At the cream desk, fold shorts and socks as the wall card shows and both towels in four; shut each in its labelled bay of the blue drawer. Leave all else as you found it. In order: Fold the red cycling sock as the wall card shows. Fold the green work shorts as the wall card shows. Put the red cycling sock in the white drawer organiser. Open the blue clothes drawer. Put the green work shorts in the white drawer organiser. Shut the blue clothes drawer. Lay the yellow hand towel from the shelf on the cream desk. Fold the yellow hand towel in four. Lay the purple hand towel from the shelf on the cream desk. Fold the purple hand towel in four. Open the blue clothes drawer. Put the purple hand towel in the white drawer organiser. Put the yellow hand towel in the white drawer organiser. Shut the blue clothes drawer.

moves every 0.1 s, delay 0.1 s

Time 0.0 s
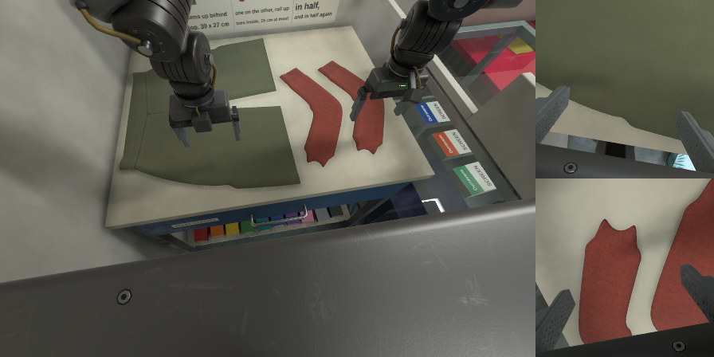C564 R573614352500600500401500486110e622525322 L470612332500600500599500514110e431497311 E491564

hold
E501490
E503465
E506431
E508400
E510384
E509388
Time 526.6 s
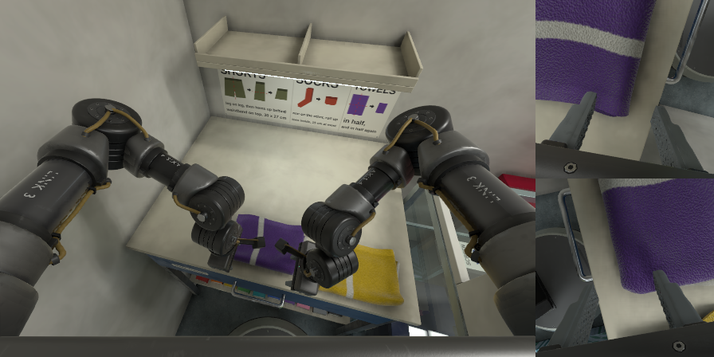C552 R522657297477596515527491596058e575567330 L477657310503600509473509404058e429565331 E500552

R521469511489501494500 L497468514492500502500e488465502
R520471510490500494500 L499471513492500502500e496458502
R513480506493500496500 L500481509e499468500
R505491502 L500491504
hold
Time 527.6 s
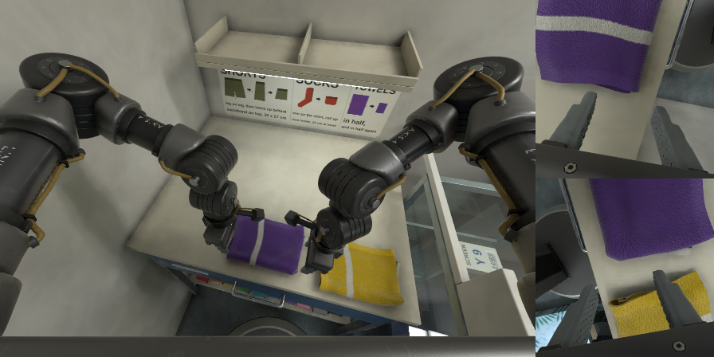C552 R528647301483598504527500596058e584551330 L477647314500600500473500404058e426550332 E500552

R501501500
hold
hold
hold
B500500499
B500500490
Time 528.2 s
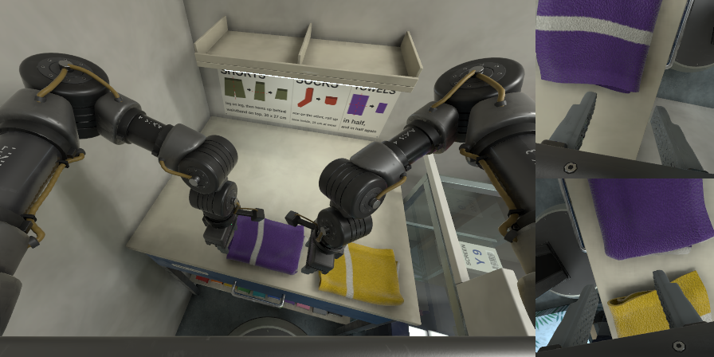C552 R528647301483599504527500596058e585551330 L477647314501600500473500404058e426550332 E500552

B500500473
B500500454
L503500500500501501500 B500500442
R503500499 B500500437
B500500439
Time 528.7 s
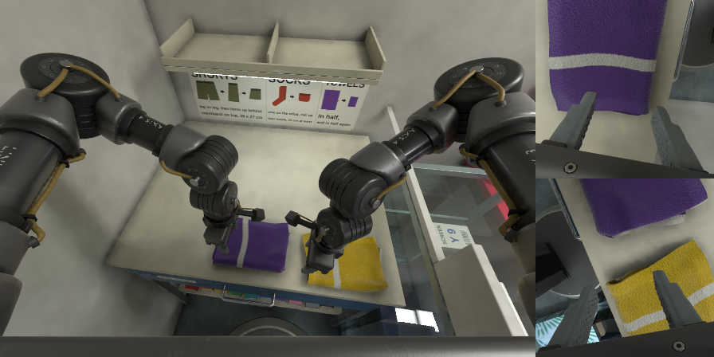C552 R528647301483599504527500596058e584551329 L477647314500600500473500404058e426550332 E500552

B500500449
R498499500 B500500466
B499500485
L498500500 B494500498
R498500500 B486500502
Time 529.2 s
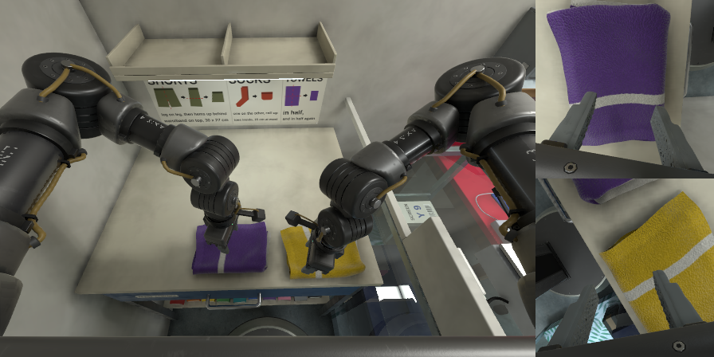C552 R528647300483598504527501596058e585551329 L477647314500600500473500404058e426550331 E500552

B475500502
L500498496 B464500502
B453500502
B446500502
B440500502
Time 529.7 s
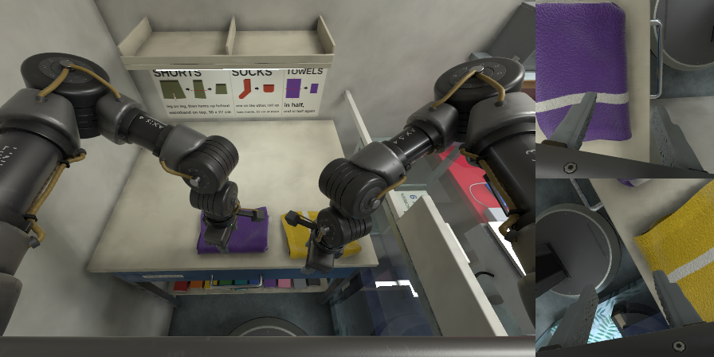C552 R528647301483598504527501596058e585551329 L476647314500600500473500404058e426550332 E500552

B434500502
B430500502
B430500502
B430500503
B432500503
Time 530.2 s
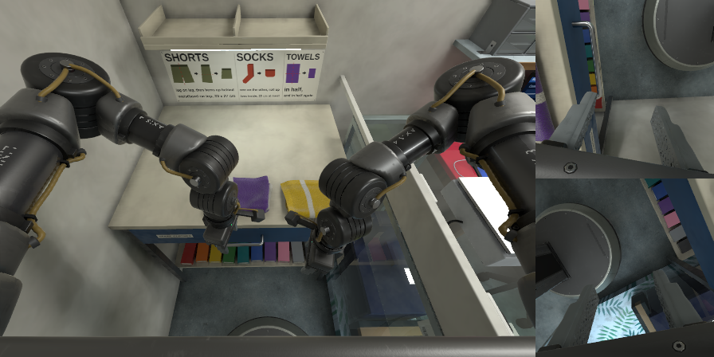C552 R528647301483598504527500596058e585551330 L476647314500600500473500404058e426550332 E500552

B436500502
B442500502
B449500502
B457500502
B466500501
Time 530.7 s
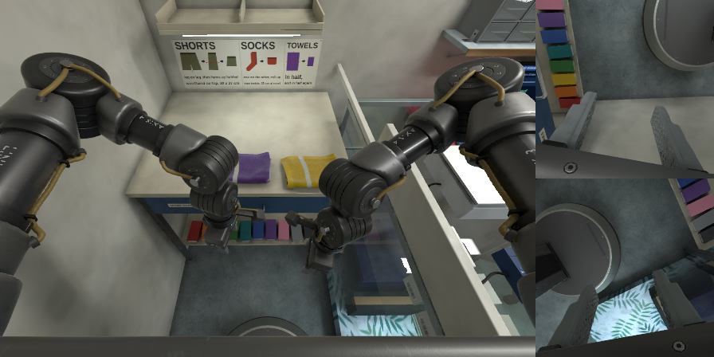C552 R528647301483598505527500596058e585551330 L476647314500600501473501404058e426550333 E500552

B477500501
B488500500
hold
hold
hold
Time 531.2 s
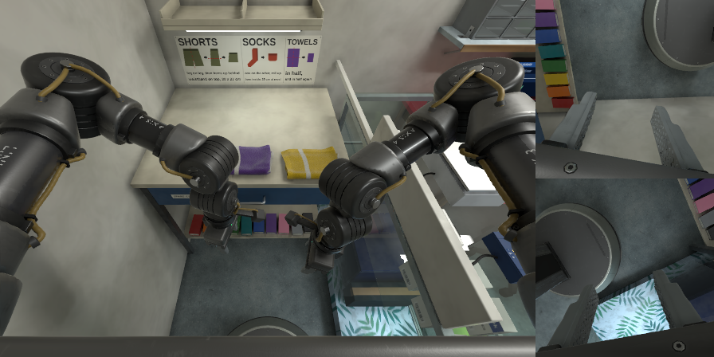C552 R528647301483599504527500596058e585551329 L477647314500600500473500404058e426550332 E500552

hold
hold
hold
hold
hold
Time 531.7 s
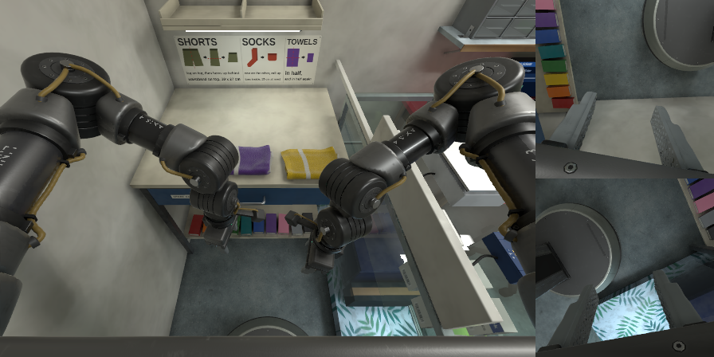C552 R528647301483599504527500596058e585551330 L477647314500600500473500404058e426550332 E500552

hold
hold
hold
hold
hold
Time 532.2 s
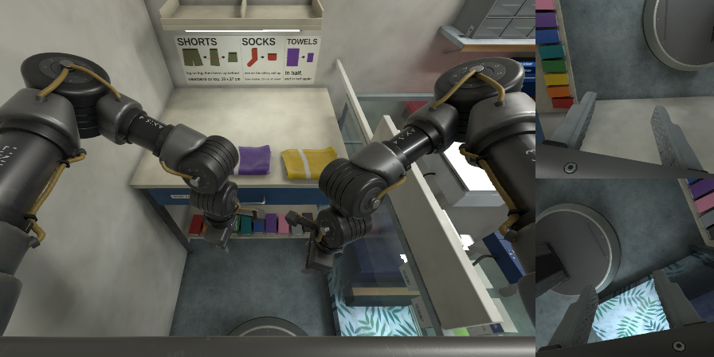C552 R528647301483599504527500596058e585551330 L477647314500600500473500404058e426550332 E500552

hold
hold
L498507513505497499472
L497513526511494498500
L495518534514492498500
